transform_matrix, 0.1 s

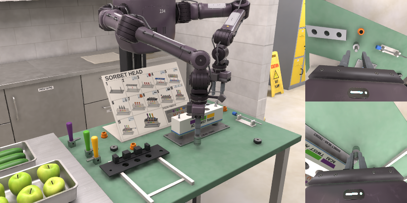R 581 -124 82, 0 0 -100, 71 -71 0, 13. L 379 202 111, -1 0 -100, 97 25 -1, 36. Base. Camera 1336 -859 604, -77 53 -36, 57 82 -2
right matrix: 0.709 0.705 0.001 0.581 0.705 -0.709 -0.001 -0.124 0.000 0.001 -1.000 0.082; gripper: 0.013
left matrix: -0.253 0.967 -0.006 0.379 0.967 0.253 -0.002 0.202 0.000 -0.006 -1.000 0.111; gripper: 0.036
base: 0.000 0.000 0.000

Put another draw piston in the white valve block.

right matrix: 0.739 0.674 0.000 0.572 0.674 -0.739 -0.002 -0.119 -0.001 0.001 -1.000 0.122; gripper: 0.000
left matrix: -0.253 0.967 -0.005 0.379 0.967 0.253 -0.002 0.201 -0.001 -0.006 -1.000 0.111
